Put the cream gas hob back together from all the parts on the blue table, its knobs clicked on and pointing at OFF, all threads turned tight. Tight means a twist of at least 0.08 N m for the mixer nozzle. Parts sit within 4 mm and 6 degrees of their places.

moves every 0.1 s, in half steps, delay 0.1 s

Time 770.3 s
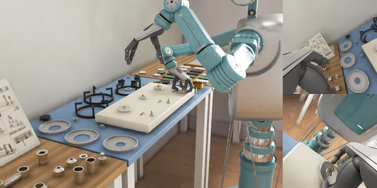C519 R551645672500600500579500439031t516516608i516579608m506545563e586596725 L503572547500600500599500486096t515512623i521394624m504394625e564574507

Rm500498507
Ri500503503m500499507
Ri500504502m500500506
R500506500t499498501i499505501
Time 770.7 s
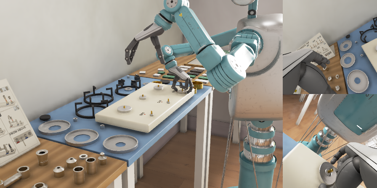C519 R551645672500600500579500439035t515512614i515581615m506543571e586595725 L503572547500600500599500486096t515512623i521394624m504394625e564574507

hold
R500504500i500503501m500500501
Rt499497501i500499500
R500498500t500497501
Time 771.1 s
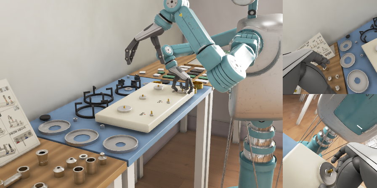C519 R551645672499600500579501439038t515512614i515585616m506543574e586595725 L503572547500600500599500486096t515512623i521394624m504394625e564574507

R500490500
R499480510498504499500
R502470528498512499500t500500499
R502466555500522500500
